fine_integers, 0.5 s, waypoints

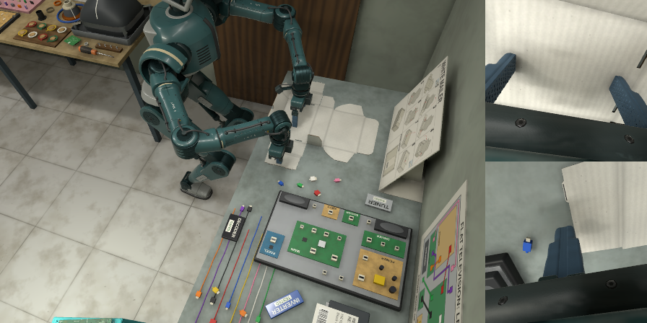R 495 -301 773, 0 0 -100, 1 100 0, 0. L 499 -28 735, 0 0 -100, 3 100 0, 110. Base. Camera 705 -1056 1876, -25 52 -81, 94 33 -7
49513,-30113,77346,98,31406,60,0,49893,-2804,73482,437,31394,11,10954,0,0,0

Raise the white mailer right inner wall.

49034,-30748,76972,95,31458,-26,0,49774,-2698,72483,562,31448,237,11000,-1,-15,0
